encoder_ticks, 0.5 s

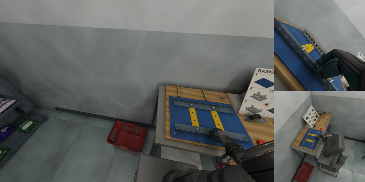R joints 65 4 -1 147 91 55 -148, 326 -189 918, 41 1 -91, 91 10 40, 2, tips 14 34 104, 20 49 105, 6 48 106. Torso joints 521. Base. Head 11 45. Camera 19 174 1496, 69 14 -71, 19 -98 0
2791,2089,2040,3718,3085,2677,369,2,14,34,104,20,49,105,6,48,106,521,0,0,2048,2175,2560

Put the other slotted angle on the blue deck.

2792,2089,2040,3718,3085,2678,369,43,12,12,104,20,68,105,6,67,105,521,0,0,2048,2175,2560
